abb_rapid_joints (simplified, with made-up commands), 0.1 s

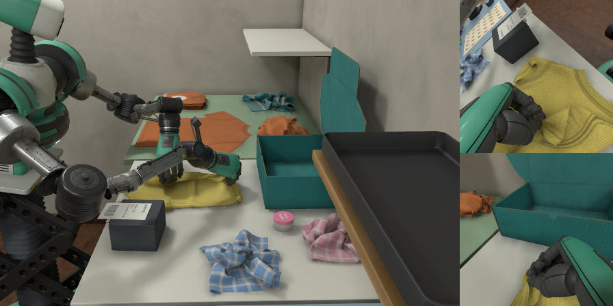R joints 67 31 -71 90 47 -39 72, 598 47 838, -2 64 -76, 100 6 3, 0, tips 13 41 125, 21 51 126, 2 52 126, -13 47 122, -28 49 110. L joints 53 34 -52 112 71 -83 -29, 412 24 832, 0 13 -99, 0 99 13, 0, tips 15 -50 120, 23 -57 127, 3 -54 125, -13 -48 122, -28 -50 109. Torso joints 207. Base. Camera 582 -1148 1418, 2 92 -40, 100 -2 0
T_ROB_R: MoveAbsJ [66.9,31.0,-71.1,90.4,47.5,-38.5,71.7], v10, fine, tool0;
T_ROB_R: g_MoveTo 0.0;
T_ROB_R: Set_thumb [12.9,41.3,124.7];
T_ROB_R: Set_index [21.2,51.2,125.7];
T_ROB_R: Set_middle [2.3,51.9,126.0];
T_ROB_R: Set_ring [-12.7,47.1,121.8];
T_ROB_R: Set_little [-27.6,48.9,109.6];
T_ROB_L: MoveAbsJ [53.4,33.6,-52.5,112.3,70.9,-83.0,-28.5], v10, fine, tool0;
T_ROB_L: g_MoveTo 0.0;
T_ROB_L: Set_thumb [15.1,-50.5,120.1];
T_ROB_L: Set_index [23.2,-57.3,126.5];
T_ROB_L: Set_middle [3.3,-54.1,125.4];
T_ROB_L: Set_ring [-12.7,-48.3,121.7];
T_ROB_L: Set_little [-27.6,-50.2,109.5];
Set_torso [206.6];
Set_base [0.0,0.0,0.0];

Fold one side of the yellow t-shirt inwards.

T_ROB_R: MoveAbsJ [66.9,30.4,-71.2,89.9,47.2,-38.7,71.9], v30, fine, tool0;
T_ROB_R: Set_thumb [20.5,81.8,101.5];
T_ROB_R: Set_index [18.9,28.4,114.1];
T_ROB_R: Set_middle [4.6,38.9,118.9];
T_ROB_R: Set_ring [-12.7,47.0,121.8];
T_ROB_R: Set_little [-28.0,49.7,109.5];
T_ROB_L: MoveAbsJ [52.3,34.3,-51.6,112.4,71.8,-81.7,-29.6], v50, fine, tool0;
T_ROB_L: Set_thumb [20.2,-74.8,105.0];
T_ROB_L: Set_index [19.2,-33.4,115.5];
T_ROB_L: Set_middle [4.7,-42.9,119.8];
T_ROB_L: Set_ring [-12.7,-48.2,121.7];
T_ROB_L: Set_little [-27.5,-50.2,109.5];
Set_base [-0.1,0.0,0.0];
